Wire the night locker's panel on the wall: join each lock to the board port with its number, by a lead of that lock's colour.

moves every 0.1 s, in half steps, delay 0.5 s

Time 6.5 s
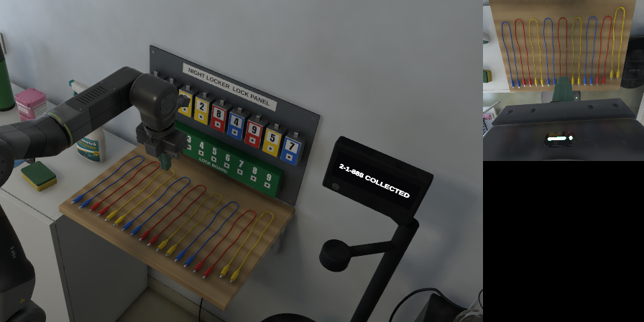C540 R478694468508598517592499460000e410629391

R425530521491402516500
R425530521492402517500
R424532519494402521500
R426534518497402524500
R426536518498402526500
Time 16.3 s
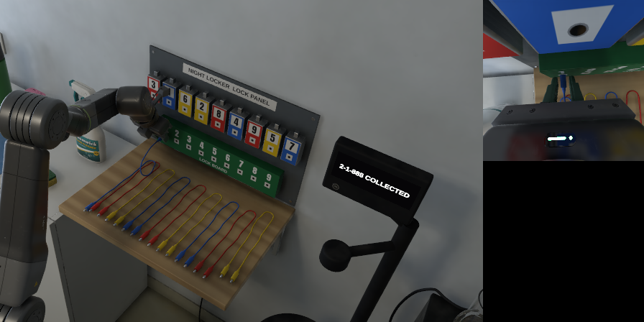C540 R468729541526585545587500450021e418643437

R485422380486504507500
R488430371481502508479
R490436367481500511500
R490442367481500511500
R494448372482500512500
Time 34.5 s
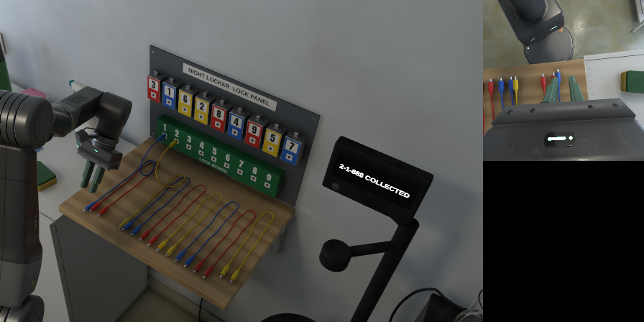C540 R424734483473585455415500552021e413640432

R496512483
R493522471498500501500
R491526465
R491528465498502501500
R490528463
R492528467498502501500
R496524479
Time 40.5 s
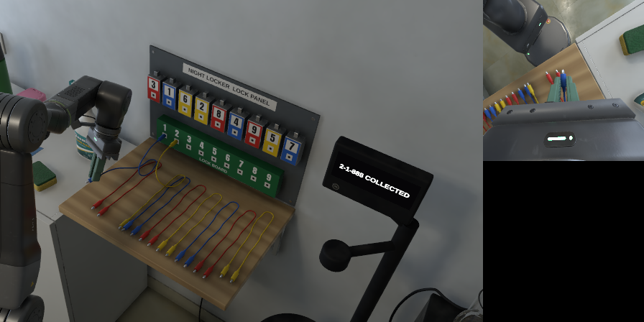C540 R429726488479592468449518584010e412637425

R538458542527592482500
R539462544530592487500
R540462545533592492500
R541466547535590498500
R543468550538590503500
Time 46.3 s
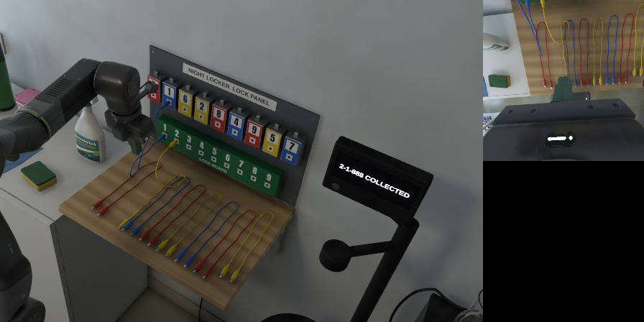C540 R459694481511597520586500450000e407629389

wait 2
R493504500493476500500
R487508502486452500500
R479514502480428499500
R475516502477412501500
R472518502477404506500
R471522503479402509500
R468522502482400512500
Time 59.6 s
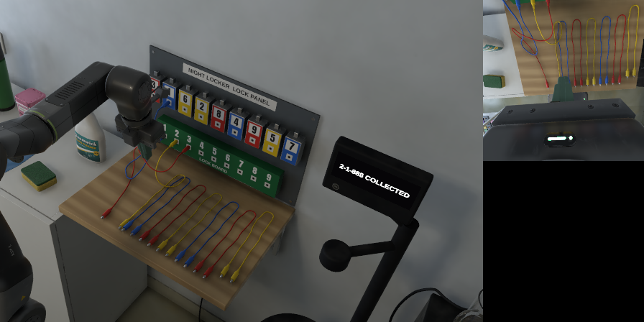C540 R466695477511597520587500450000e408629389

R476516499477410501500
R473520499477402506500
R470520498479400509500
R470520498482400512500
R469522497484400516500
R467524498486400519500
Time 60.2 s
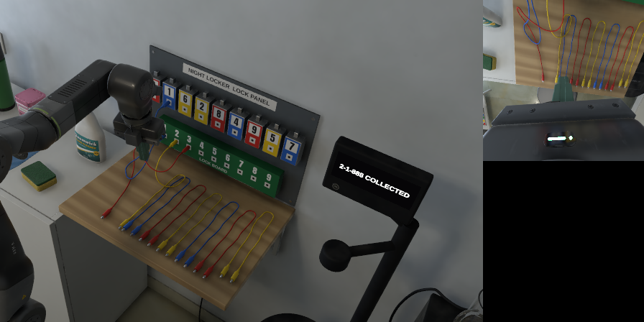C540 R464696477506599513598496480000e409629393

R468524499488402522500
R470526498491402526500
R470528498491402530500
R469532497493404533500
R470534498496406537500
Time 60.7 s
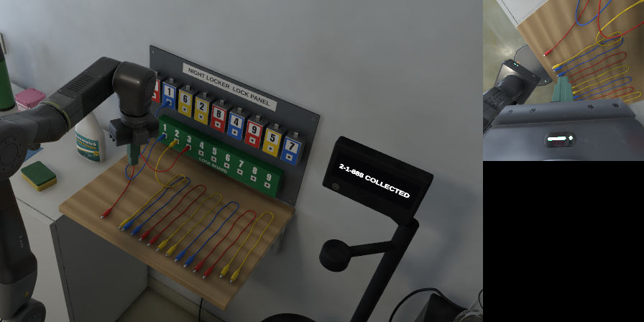C540 R456702477494600494576508565000e412631402

R472536497498406540500
R470542498498408544500
R472552497501414545500
R478558496502424542500
R486554497501450531500
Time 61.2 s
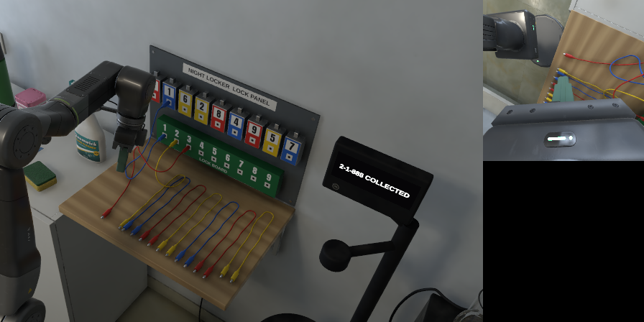C540 R448709477483595475492524597000e415633412

R492544498501476516521
R496528498
R498512497501498502500
hold
hold
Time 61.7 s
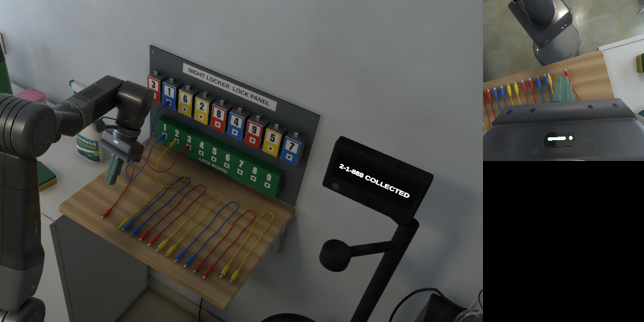C540 R441723476475586455416504554000e417638427

hold
hold
hold
hold
hold
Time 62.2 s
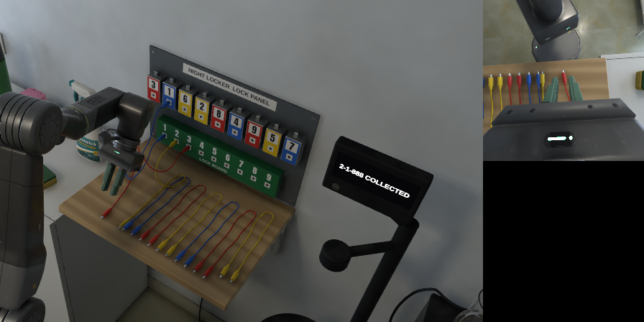C540 R440729476474585454413500549021e418639428

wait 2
R496520493
R493544490
R493556490
R494552492502502499500
R496544493
R496536493
R497526495
R498518494
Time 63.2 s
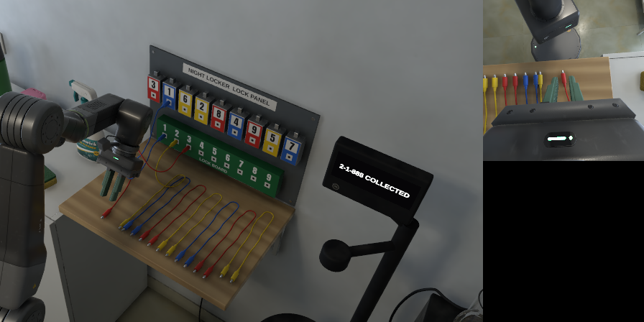C540 R439735475474585454413500549021e418640430

R499510496
R499504498
R499500498
R499500498500500500479
hold
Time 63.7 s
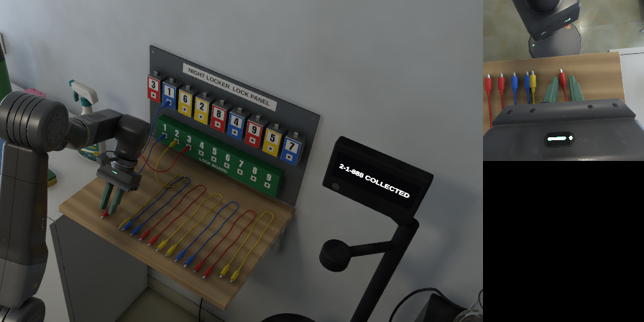C540 R438745474474585454413500550021e419641433

hold
hold
hold
hold
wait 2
R502468506500508493500
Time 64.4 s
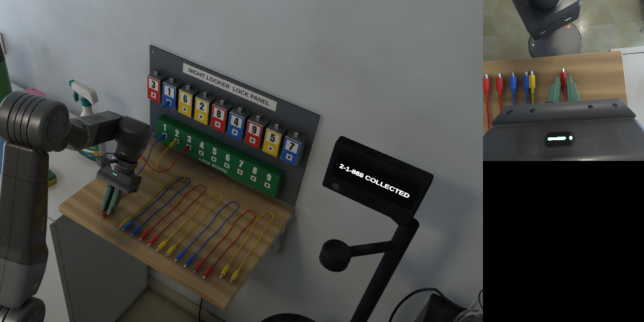C540 R438746474474585454413500550011e419642434

R506436516502520484500
R507412529503544469500
R509408539503566455500
R508414548507580450500
R508426552513584451500
R508438552516588456500
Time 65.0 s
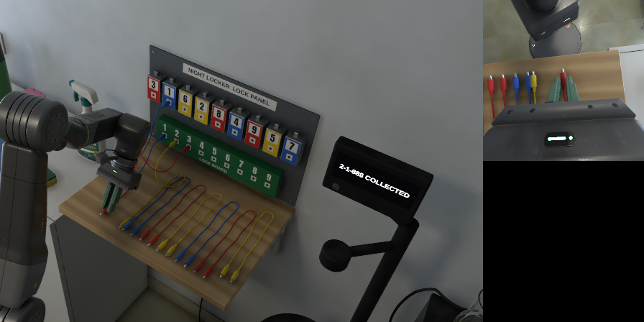C540 R439742475475586456416503553010e419641433

R508446552518590462500
R508450555521592467500
R509454557526592471500
R509456557529592476500
R510458558533592481500
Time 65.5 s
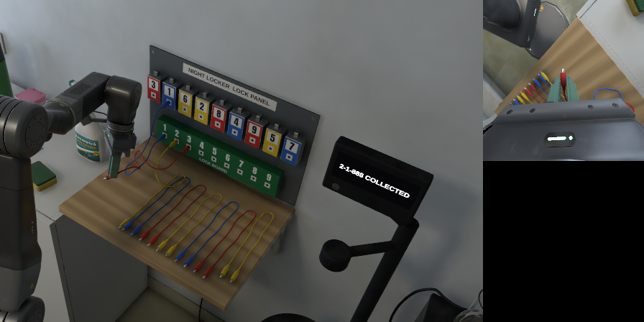C540 R441720487489596474471522593010e414636421

R511462560535592488500
R511464563539592493500
R512466564542590498500
R513468566543588503500
R517470568547588509500
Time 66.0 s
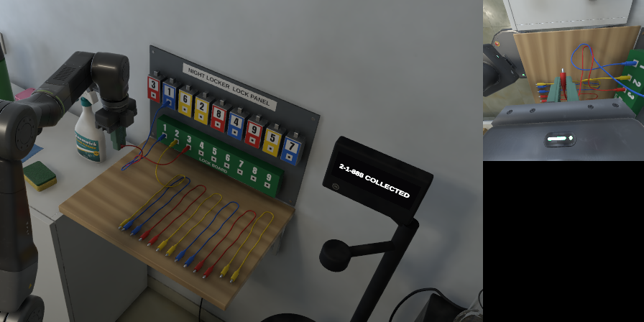C540 R444708502505600499555498584010e411634417

R520474573549586515500
R523482578548580518500
R527490580545570520500
R524498565531544513500
R522504543514518507500
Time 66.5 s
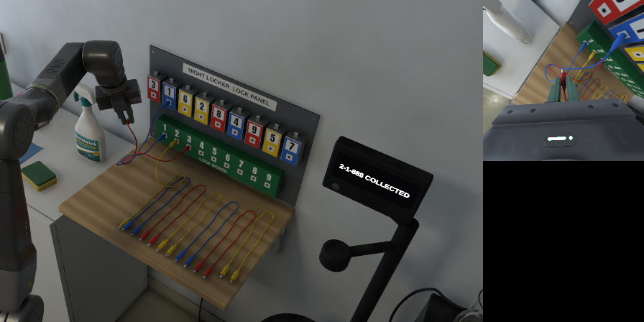C540 R448698522520594529598479502010e410634417

R514504524506506501500
R507500510
R501500502
hold
hold
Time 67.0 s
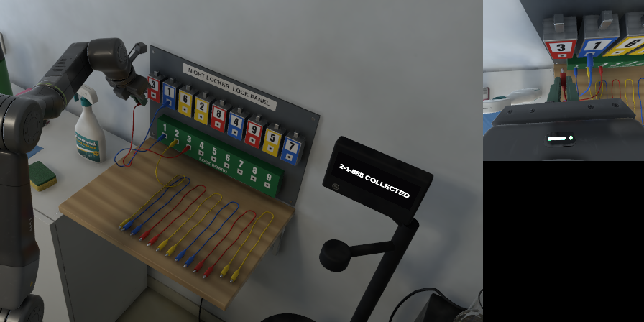C540 R453696539526585545587499451010e411637424

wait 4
R504498502
R506498506502500499500
R507498507
R506496508
R507498510
R508500512
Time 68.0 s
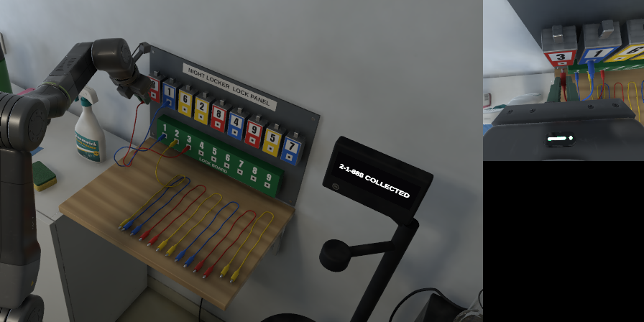C540 R455697542527585546586500450010e411638428

R509500513
R511500517
R511500517
R509500513
hold
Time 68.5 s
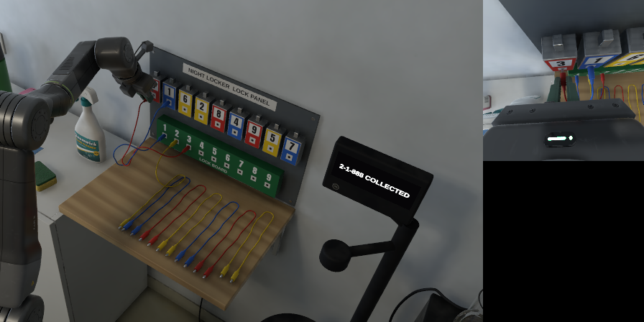C540 R457696544527585546586500450010e412639430

R509500513
hold
hold
R505500504
R501500497504500499511
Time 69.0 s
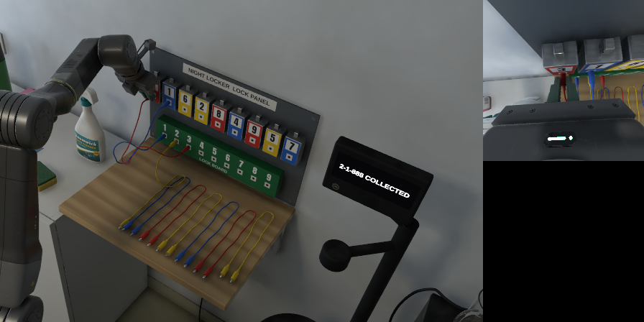C540 R458696546527585545586500450010e413641433

R499500496
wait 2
R498494494
R494480480499500498500
R493464461497500499500
R498458425492502503500
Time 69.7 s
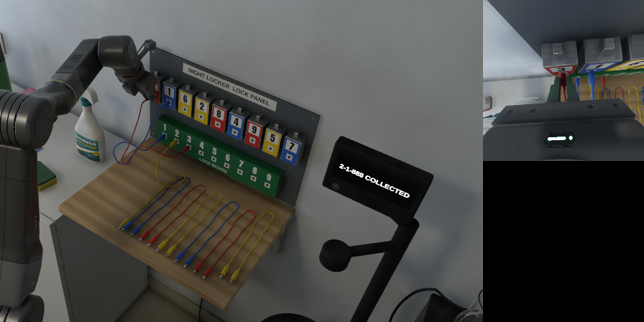C540 R458696546526585546586500450014e413640432

R507464395486502504500
R516478376484502506500
R523494372483502507479
R527504371484502508500
R530510372484500508500
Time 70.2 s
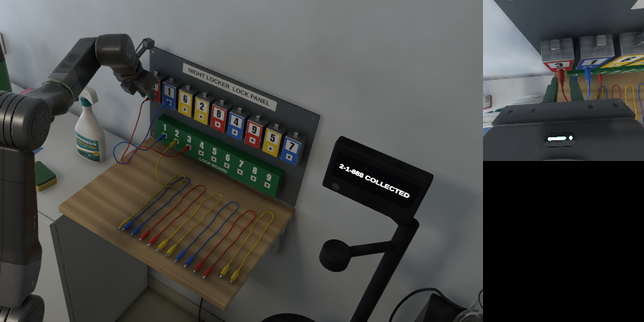C540 R457693542527585545586500450021e412638428

R533514372484500508500
R532518375483500511500
R529518385485500510500
R526518398488498511500
R519514425491498508500
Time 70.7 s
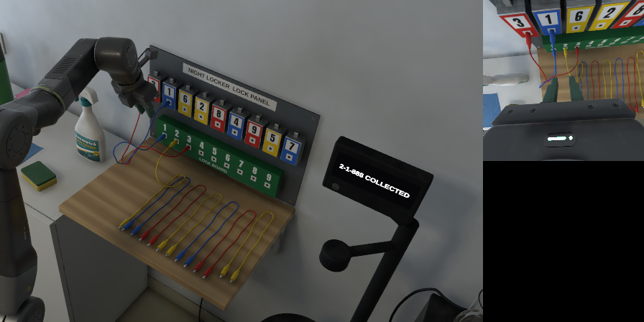C540 R461689511523591534586498448021e411632407

R513510451493500504500
R506504477
R502500492498500501500
hold
hold
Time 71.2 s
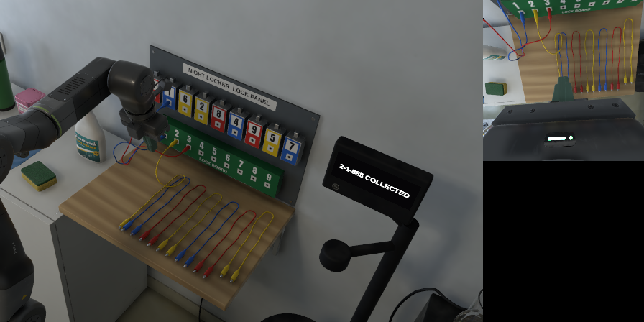C540 R469693480514596522586499449000e409629392

R498500501
hold
hold
hold
hold
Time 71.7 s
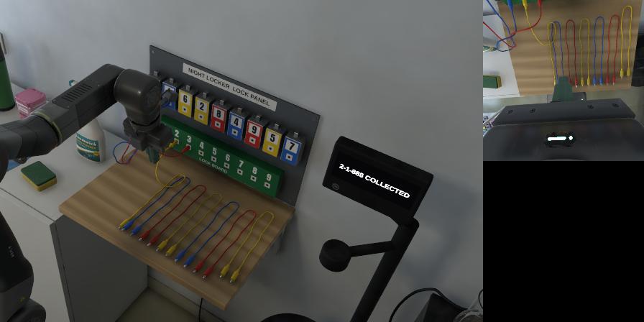C540 R471694474511597520586500450000e408629389

hold
R500500500
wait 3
R504504492496524505500
R512508485492548510500
R521512477488572515500
R526516471487590516500
R530520466486598514500
R530520463483598511500
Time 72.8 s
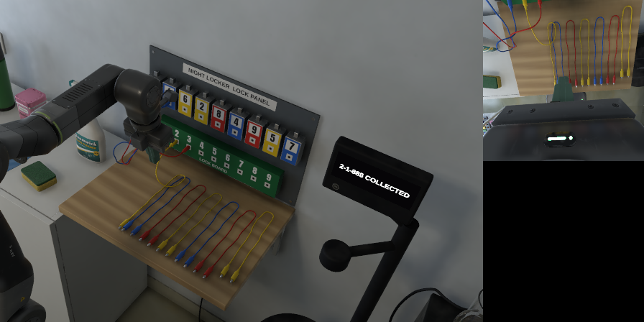C540 R471694474511597520586500450000e408629390

R532520462481598508500
R532522462481600503500
R534524461478600500500
R531524460476598497500
R531526460474598493500
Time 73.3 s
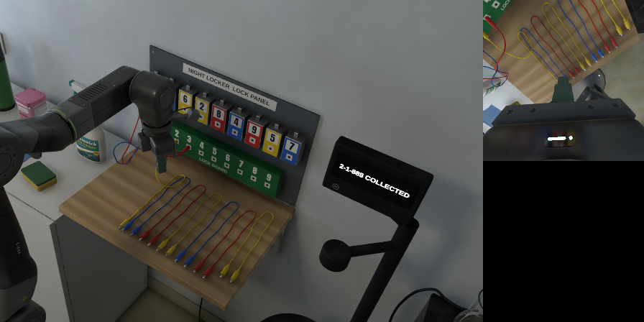C540 R477698468507600503536501407000e413630397

R534528461473598489500
R532530462472596487500
R531534460468596485500
R530538463466594482500
R530542466465592480500
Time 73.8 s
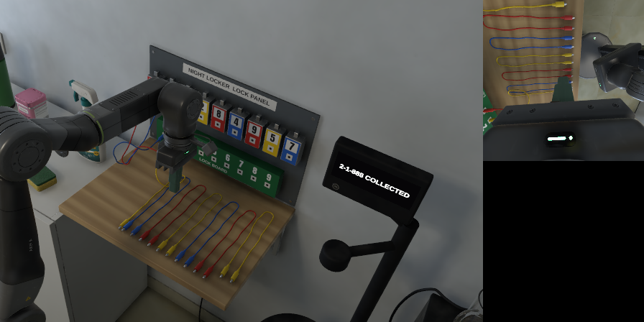C540 R486704458496598482448483416000e421632406

R525550466464586478500
R522558471467576479500
R513554479476550485500
R505544489488524493521
R499526496498508497500
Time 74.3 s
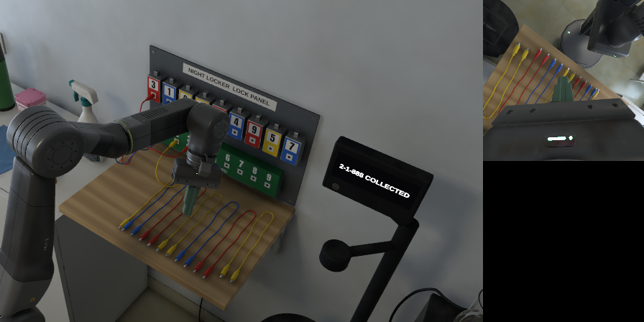C540 R495713447484592464402480494000e433637415

R499512498501502497500
hold
hold
hold
hold
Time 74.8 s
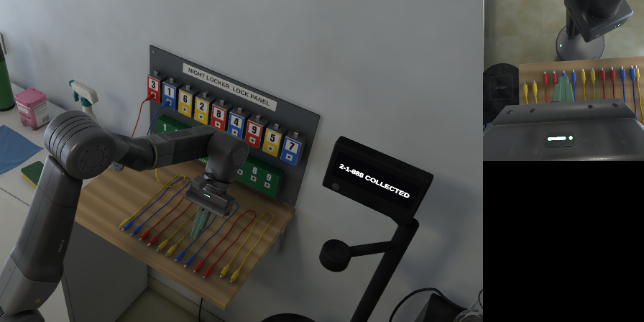C540 R500727441473585454413499550000e444643421

hold
hold
hold
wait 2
R494520494
R493544493498500501500
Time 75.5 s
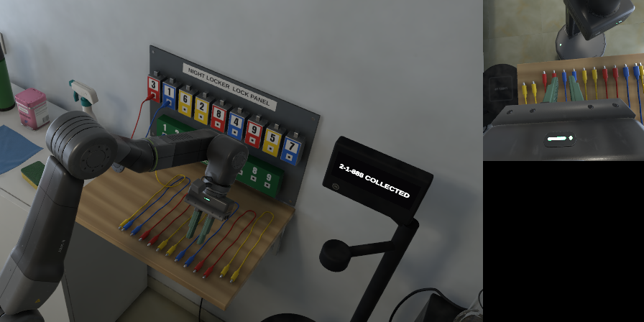C540 R500729441473585455414500550021e444643422

R493554493
R493554493
R493544493
R494536494
R497526495
R497518495
R498510497
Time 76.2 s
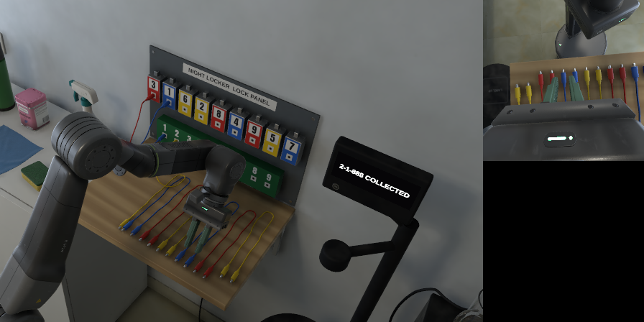C540 R499738440473584454414500550021e446645423

hold
hold
R497500499500500500479
hold
hold
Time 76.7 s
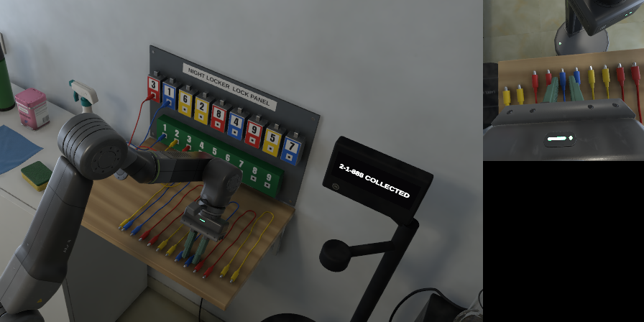C540 R499746439473584454414500551021e448646425

hold
hold
hold
hold
hold
R502470506507490503500
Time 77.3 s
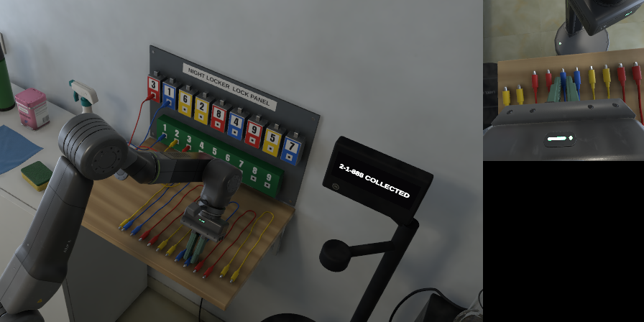C540 R499746439473584454414500551010e448647425

R506440516514478507500
R510424529529454512500
R514430539542430515500
R516444545544418516500
R517460547545414513500
R517472547542412508500
R515478548540410502500
R516484549537410497500
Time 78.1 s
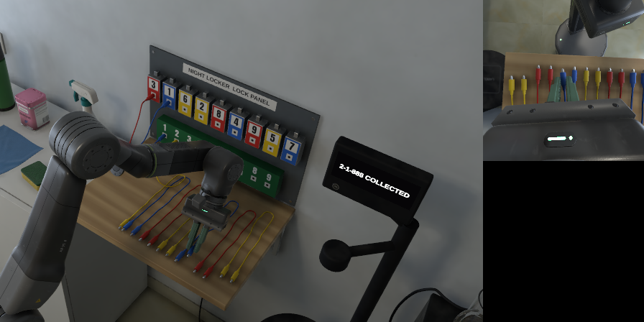C540 R501734444478589461404488527010e442642420

R516488549534408494500
R517490551531408489500
R517494554529408486500
R518496555524408479500
R518498555523408473500
